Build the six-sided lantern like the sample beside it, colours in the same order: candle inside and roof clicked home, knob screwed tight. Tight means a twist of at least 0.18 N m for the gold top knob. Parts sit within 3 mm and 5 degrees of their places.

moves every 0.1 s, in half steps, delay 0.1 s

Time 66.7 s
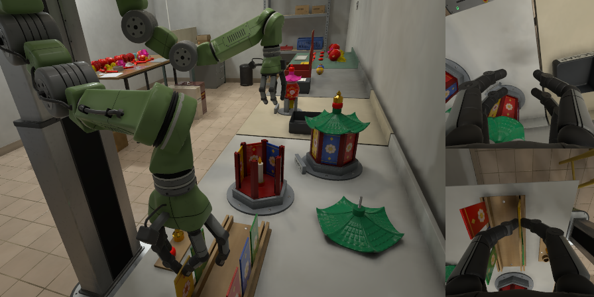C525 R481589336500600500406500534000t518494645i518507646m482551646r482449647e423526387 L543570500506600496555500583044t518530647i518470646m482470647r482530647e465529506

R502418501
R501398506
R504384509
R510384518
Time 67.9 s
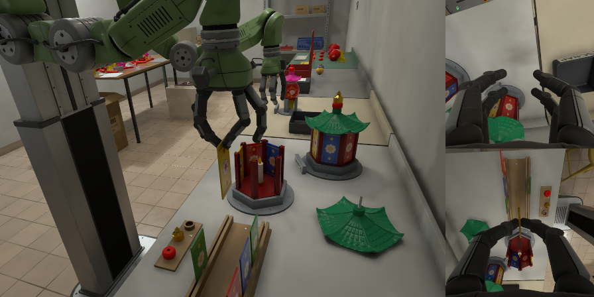C525 R506546373500600500406500533000t518494645i518507646m482551646r482449647e436505398 L544570500506600496555500583044t518530647i518470646m482470647r482530647e465529506

R572486611
R573486610
R573486610
R571486609
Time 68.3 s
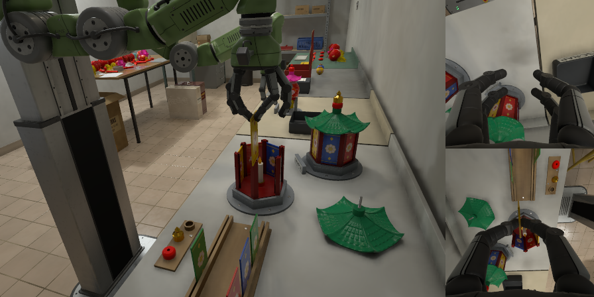C525 R522543397499600500406499533000t518494645i518507646m482551646r482449647e448501407 L544570500506600496555500583044t518530647i518470646m482470647r482530647e465529506

R565492600
R556502587
R539524562
R521544537
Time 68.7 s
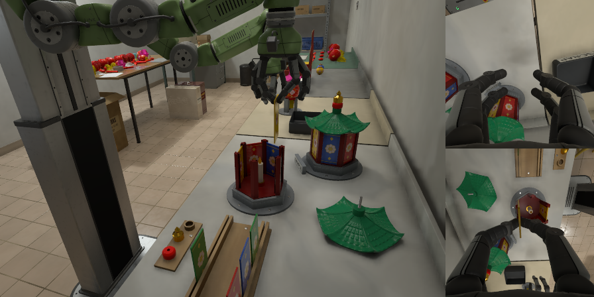C525 R534544415499600500406499533000t518494645i518507646m482551646r482449647e459498415 L544570501506600496555500583044t518530647i518470646m482470647r482530647e465529506

R508548514
R500538500
R498522496501498498500
R496510495
